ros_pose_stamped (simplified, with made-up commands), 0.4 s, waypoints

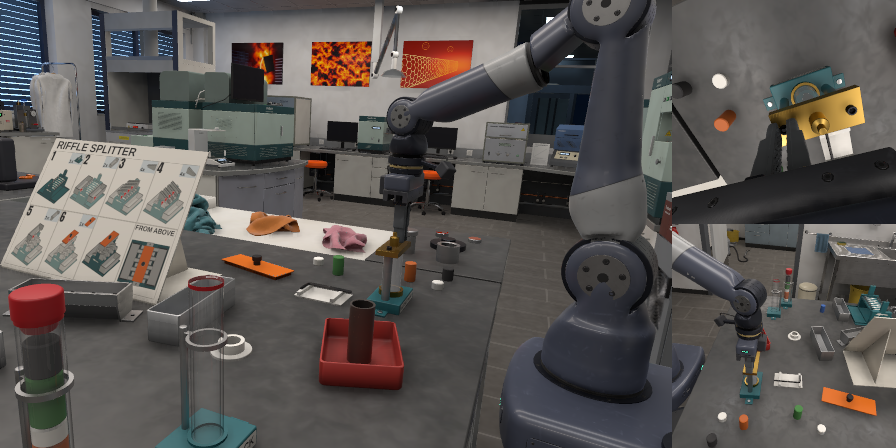R 410 -64 128, 0 -1 -100, -5 100 -1, 9. Base. Camera 126 781 341, 44 -87 -22, -89 -46 5
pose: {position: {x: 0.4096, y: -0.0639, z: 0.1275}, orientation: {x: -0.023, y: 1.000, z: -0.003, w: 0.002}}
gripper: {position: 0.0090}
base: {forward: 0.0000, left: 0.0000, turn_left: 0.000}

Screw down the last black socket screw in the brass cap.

pose: {position: {x: 0.4100, y: -0.0635, z: 0.1273}, orientation: {x: -0.023, y: 1.000, z: -0.004, w: 0.001}}
gripper: {position: 0.0239}
base: {forward: -0.0001, left: -0.0001, turn_left: 0.000}
